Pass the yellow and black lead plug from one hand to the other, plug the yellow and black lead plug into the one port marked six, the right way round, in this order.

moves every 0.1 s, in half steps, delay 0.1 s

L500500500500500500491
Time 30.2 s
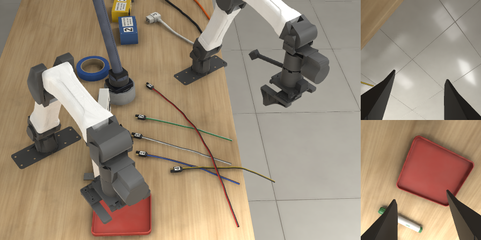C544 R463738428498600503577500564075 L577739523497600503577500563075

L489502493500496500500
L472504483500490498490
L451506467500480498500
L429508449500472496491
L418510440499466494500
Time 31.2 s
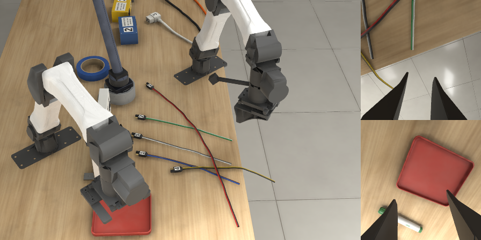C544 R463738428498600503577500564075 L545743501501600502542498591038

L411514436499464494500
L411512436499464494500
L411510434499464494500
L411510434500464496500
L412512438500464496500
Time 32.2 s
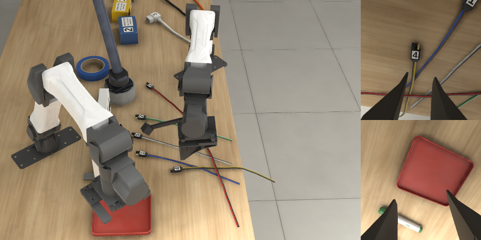C544 R463738428498600503577500564075 L507753474507600503489497599038

L468534479500488498500
L483518488
hold
hold
L500508498
L502518498502500500500
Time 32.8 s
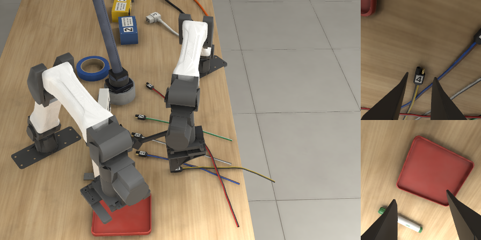C544 R463738428498600503577500564075 L503756472507600503484498599038

L504530498504500500500
L504538502504502502500
L508538501504502502500
L508528501
hold
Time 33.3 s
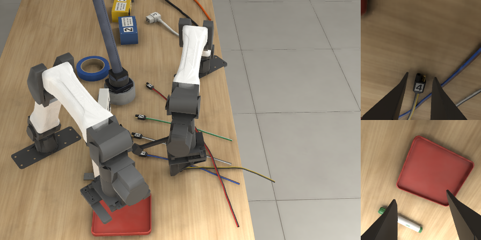C544 R463738428498600503577500564075 L504762471507600506484496599038

hold
L502508502502500500462
hold
hold
hold
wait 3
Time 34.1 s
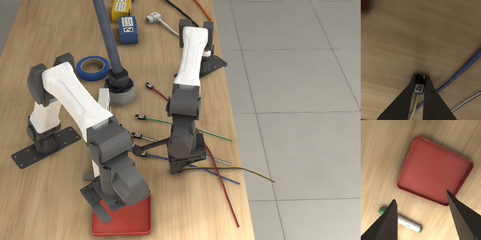C544 R463738428498600503577500564075 L504762471507600505484496599016

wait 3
R505496510504500496491 L501488508
R510490523509500489481 L500466516500500502500
R516484537516502480500 L503438526492502503500
R521480550520502476491 L497418530480508506500
R526476556522502474500 L497420530471510509500
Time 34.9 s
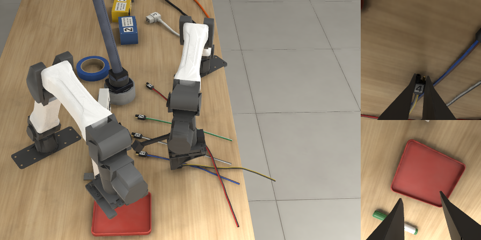C544 R465736432507599510577488563047 L504756475506600504485497599016

R524474558523502472491 L489440527465514511500
R526474558523502472500 L489458527463516514500
R528474564523500472500 L491466527463518514500
R526476560523502472500 L493464527461518512500
R526476560523502472500 L494460525461516512500
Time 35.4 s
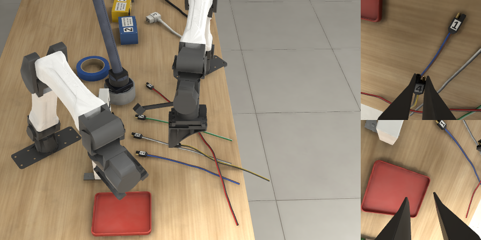C544 R472730447531590530571458556038 L502743481493596472497528596016

R528476560523500472500 L494458525459516512500
R528476560523500470500 L494458523459516512500
R528474562523500470500 L492460525461516512500
R526474562523502472500 L492460525461516514500
R528472560523502472500 L492460525461518514500
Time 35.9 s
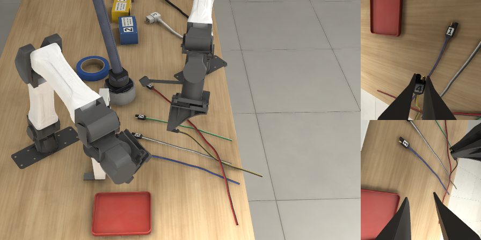C544 R478725459549576544560435546038 L501735486480583448503554584016

R526472558523502472500 L495458527459518512500
R526472558523502472500 L492458525459516512500
R526474558523500472500 L492458525459516512500
R526474558523500472500 L492460525459516512500
R524472558525500469500 L495460527459516512500
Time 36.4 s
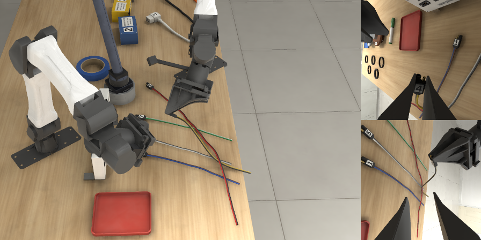C544 R485719473564553555543415531038 L499726492464560428506578562016

R524472558523502472500 L495460527459516512500
R526472558523500472500 L495458527459518512500
R524470560523500472500 L493458527459518512500
R520470558525500471500 L493458529459516512500
R518470561525500471500 L493458531459516512500
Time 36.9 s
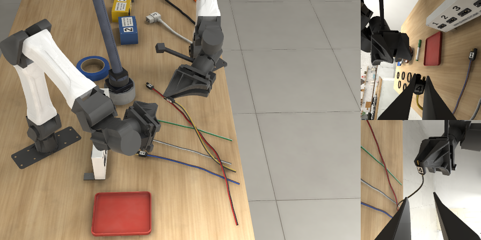C544 R492713485575526561522404514038 L498717498449530419503594533016

R516470559523498472500 L493458531461516510500
R511472551520496476500 L494464525467514509500
R504476542516496480500 L496474520475510506500
R501486526 L499486514484506504500
R497496514506498495500
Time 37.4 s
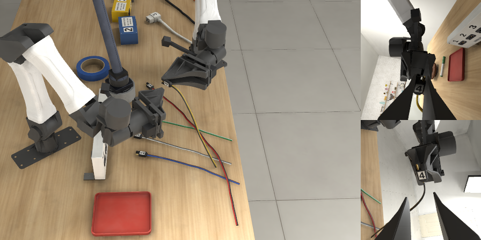C544 R495707496577501563503400498038 L496709503440504420497600508016

R498502504
hold
hold
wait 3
R508498517500500496500
R515492531501500494500
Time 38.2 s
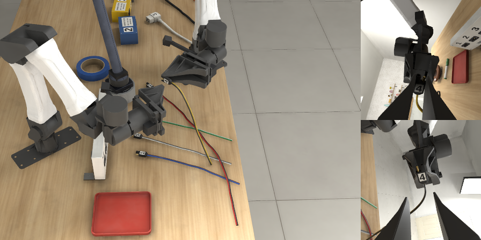C544 R495707497577500564502400497038 L496709504439503421497600506016

R518490536501498492500
R517492532501498494500
R517496527500500496500
R514496521500500498500
hold
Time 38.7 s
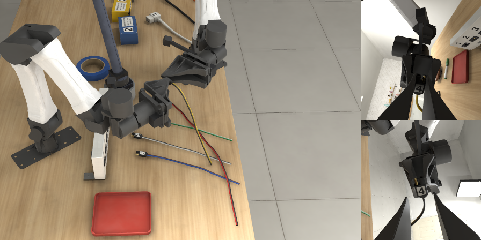C544 R499705504577496564497400497038 L496709504439503421497600506016

hold
hold
R506496501500500498500
R508492501
R506494499502500498500
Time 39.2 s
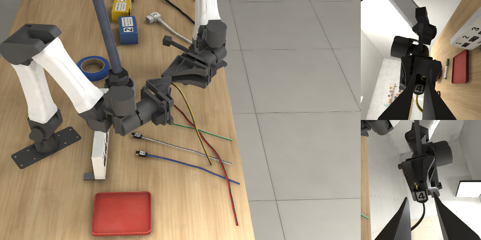C544 R500705505577495564496400497038 L496709504439503421497600506016

R504496500
hold
hold
R502498500500500500462
hold
hold
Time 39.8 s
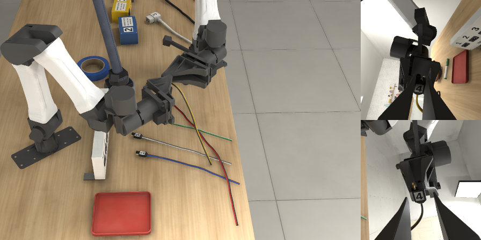C544 R500704505576495564496400496023 L496709504439503421497600506016

hold
hold
hold
L500502502500500500522
hold
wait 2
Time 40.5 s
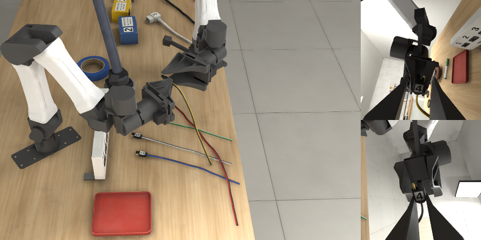C544 R500705505576495564496400496016 L496709504439503421497600506038

R498498496 L507502507
R491500489 L516502521
R483506490492498501500 L536502535502498500500
R478518498478496504500 L557502545504492498500
R475528510469492507500 L572506537510484495500
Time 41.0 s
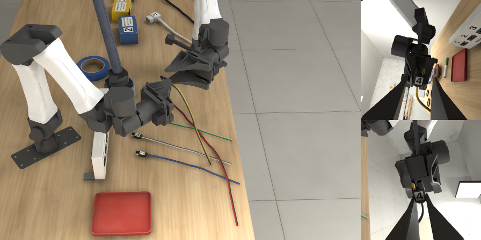C544 R499706504576497565497400499016 L501709508440504420497600506038

R475530516463488510500 L576512517513476493500
R475532516461488510500 L576516499517470490500
R476530520459486510500 L577514490519466488500
R476532522459486510500 L581512488517466488500
R476532520459486510500 L581512488515466487500
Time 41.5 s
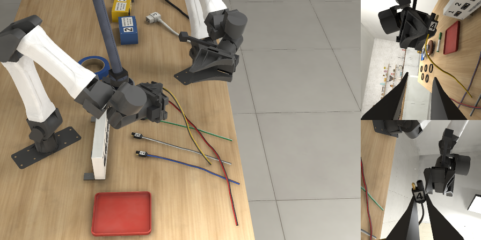C544 R493714508569524569505404529016 L519712509461518410502598519038

R476534520459486510500 L583512488517466486500
R476532518459486510500 L583510488517464486500
R478530518459488508500 L583510486517464488500
R478530518459488508500 L581510488517464488500
R478530520459488508500 L573510489515468488500
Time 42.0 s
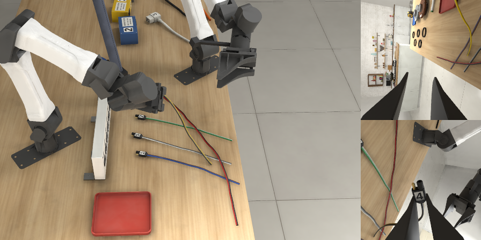C544 R487723513556555562509422562016 L540716506493535407504594535038

R480528518459486510500 L561506490513474491500
R480528518459488508500 L542504494509482493500
R479528516461488508500 L522502496
R479530516461488510500 L508500499
R480528518459486510500
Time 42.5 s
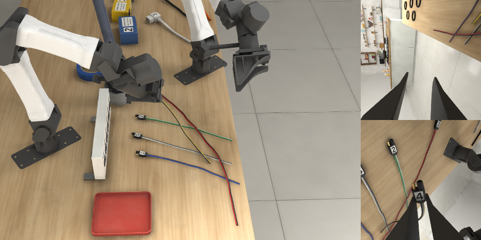C544 R482730517546575547507444583016 L548717505506541409504591541038

R480530518459486510500 L504498500
R478532518461486510500
R477534516461488510500
R477530516459488510500
R477530516459488510500
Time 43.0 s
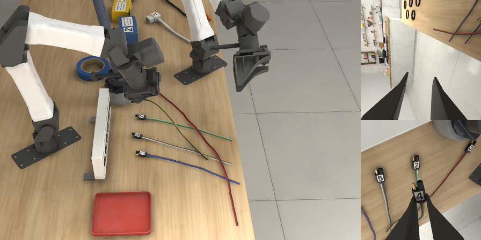C544 R476738521534591524501474597016 L548717505506541409504591541038

R477528514461488512500
R471528511467490511500
R460528506477492512500
R458524500489496511500
R461520496495498511500
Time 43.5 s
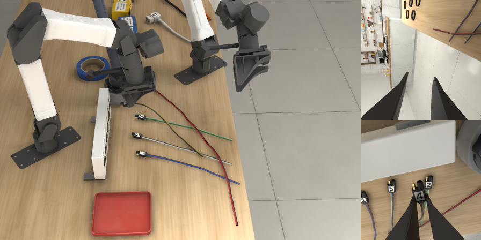C544 R469745523524597502494500600016 L548717505506541409504591541038

R474512497497500508500
hold
R494502499
hold
hold
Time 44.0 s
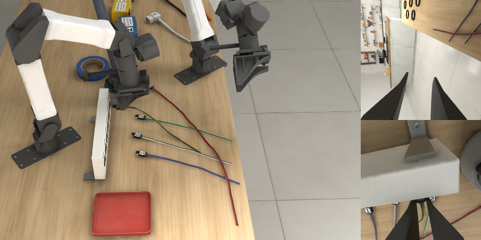C544 R465747523520598500494501600016 L548717505506541409504591541038

hold
R495500507502500500500
R493500511504498500500
R491500513
R493500513504500500500
hold
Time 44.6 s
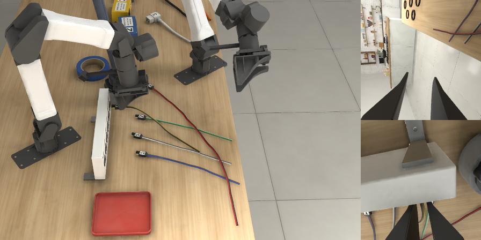C544 R464747524519598502493500600016 L548717505506541409504591541038

R496500504
hold
hold
R492498503502500502500
R486500503
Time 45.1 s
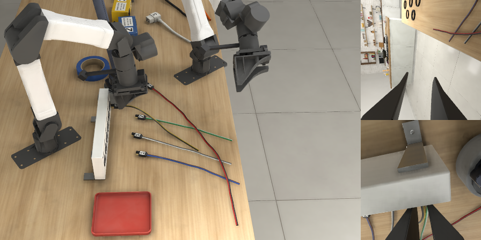C544 R463747525519598502494499600016 L548717505506541409504591541038

R480502500500498504500
R474504499499498510500
R461506494496498517500
R449508491496498522500
R449508491
R449508491496498522500
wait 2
R432508483493498529500
R413508476492498537500
R397508472488496545500
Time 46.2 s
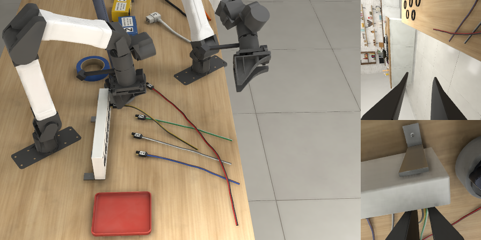C544 R462747525518598503493498600016 L548717505506541409504591541038

R380506467485496554500
R361504459484496562500
R345502453481496568500
R326498445479496578500
R307496436476496587500
R290492432473498593500
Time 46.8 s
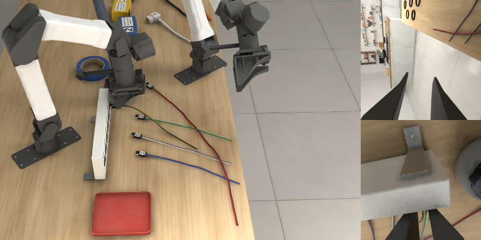C544 R460747525516599504492498600016 L548717505506541409504591541038

R274486426470498601500
R259480419466498610500
R242474413465498618500
R221460405460498628500
R203452398457500639500
R202448394455500641500
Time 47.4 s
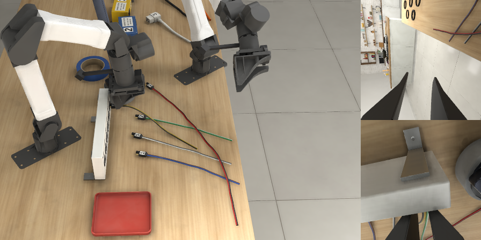C544 R458748526514599504492497600016 L548717505506541409504591541038

R204448394
hold
R206448394455500639500
hold
hold
R236450405458500627500
R500500500500500500500 L500500500500500500500
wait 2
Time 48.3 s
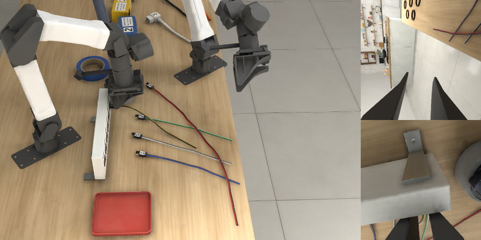C544 R460747525517598504493497600016 L548717505506541409504591541038

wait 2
R499500508502498502500
R521494510503500492500
R542490516504500483500
R556488523506500475500
R559486524507500473500
R560486522
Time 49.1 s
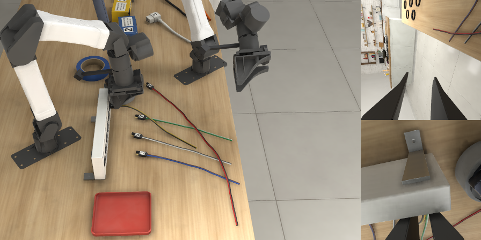C544 R461747524520598502494499600016 L548717505506541409504591541038

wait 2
R528494517507500487500
R501502510504498500522
R497502506502500502500
R500502504500500500500
R502502502
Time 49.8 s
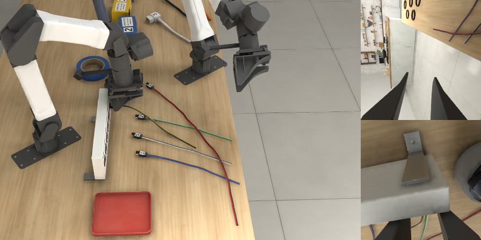C544 R460747525518598503493498600038 L548717505506541409504591541038

hold
R502502502
R504500502
R508484503
R515464505
R522440504
R528424499
R532414499
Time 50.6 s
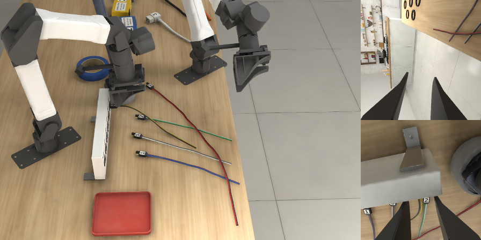C544 R463740525519598503493498600038 L548717505506541409504591541038

R530416501
R518444502
R508474501
hold
hold
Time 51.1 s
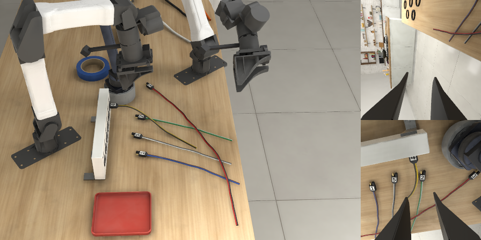C544 R468726526519598503493499600038 L548717505506541409504591541038

hold
hold
hold
hold
hold
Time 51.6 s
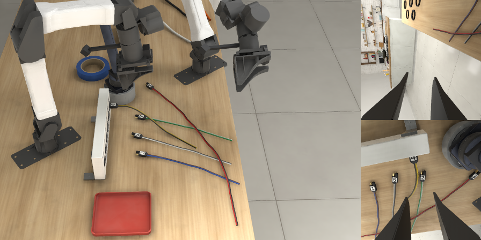C544 R468726526519598503493499600038 L548717505506541409504591541038

hold
hold
